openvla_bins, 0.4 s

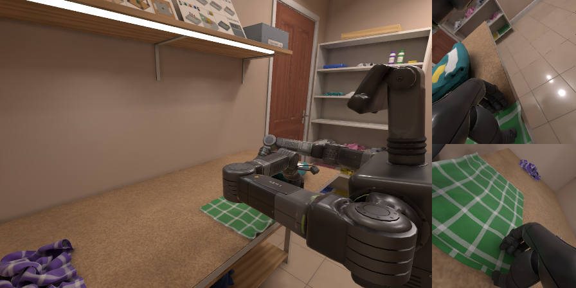R 206 197 1077, -6 98 20, -74 9 -66, 38, tips 14 21 124, 21 74 126, 4 75 125, -12 75 122, -27 77 109. L 348 235 932, -3 98 21, -66 13 -74, 39, tips 15 -19 124, 21 -73 125, 4 -74 125, -12 -75 122, -27 -77 109. Base. Camera 468, 0 -97 -24

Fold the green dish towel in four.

127 129 128 128 128 128 77 128 136 126 128 123 127 128 126 128 128 122 128 128 123 128 127 129 128 128 128 128 89 128 123 128 128 130 128 128 129 128 128 130 128 128 131 128 128 128 128
